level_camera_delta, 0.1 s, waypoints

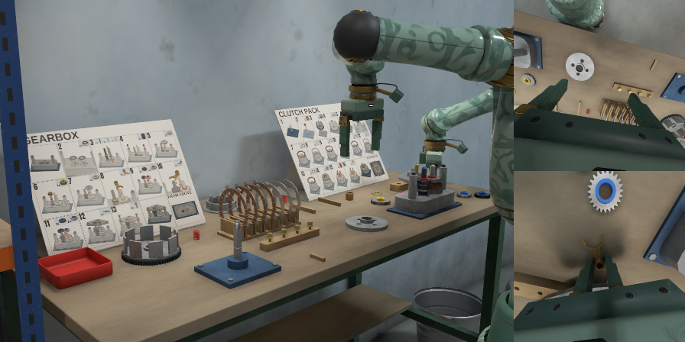R 562 450 1769, 0 100 -1, -30 -1 -95, 22. L 252 248 1361, -1 100 0, -74 0 -67, 110. Base. Camera 466, 0 22 98, 100 0 0

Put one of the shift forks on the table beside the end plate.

R500502500500500500516 L500500501499500499500 B500500500
